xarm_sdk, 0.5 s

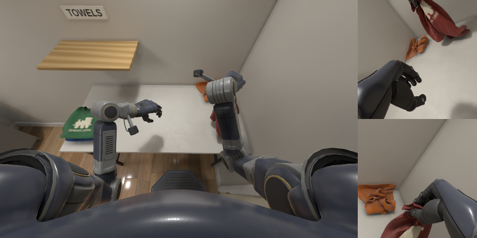R 493 -212 294, 33 -17 -93, 70 -61 37, 0, tips 15 37 125, 21 50 126, 4 49 126, -13 47 122, -27 49 109. L 402 118 183, 11 -13 -99, -63 76 -17, 28, tips 15 -25 124, 21 -69 126, 4 -68 125, -13 -69 122, -28 -71 110. Base. Head 0 60. Camera 100 0 694, 50 0 -87, 0 -100 0
right.set_servo_cartesian([492.7, -212.0, 294.1, 158.3, -4.8, 50.9])
right.set_gripper_position(0)
right.move_thumb(14.8, 36.8, 124.7)
right.move_index(20.7, 50.2, 125.6)
right.move_middle(3.6, 49.4, 125.8)
right.move_ring(-12.7, 47.3, 121.9)
right.move_little(-27.2, 49.3, 109.3)
left.set_servo_cartesian([402.3, 118.4, 182.8, -170.2, 0.3, -140.0])
left.set_gripper_position(251)
left.move_thumb(14.8, -25.1, 124.5)
left.move_index(21.1, -68.6, 125.6)
left.move_middle(4.2, -68.5, 125.0)
left.move_ring(-12.5, -68.8, 121.7)
left.move_little(-27.5, -71.1, 109.7)
base.move(0.0, 0.0, 0.0)
head.move(-0.1, 59.9)

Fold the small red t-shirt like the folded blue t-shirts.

right.set_servo_cartesian([492.3, -187.2, 359.1, 150.9, -7.5, 65.1])
right.move_thumb(18.2, 66.7, 111.3)
right.move_index(19.2, 32.6, 117.7)
right.move_middle(4.8, 40.2, 120.7)
right.move_ring(-12.6, 47.5, 121.7)
right.move_little(-27.1, 49.2, 109.3)
left.set_servo_cartesian([402.3, 118.3, 182.8, -170.2, 0.3, -140.0])
left.move_thumb(14.6, -25.2, 124.5)
left.move_index(20.9, -69.0, 125.2)
left.move_middle(4.2, -68.4, 125.1)
left.move_ring(-12.9, -68.7, 122.0)
left.move_little(-27.5, -71.3, 109.7)
base.move(-0.1, 0.2, 0.0)
head.move(-0.2, 59.8)
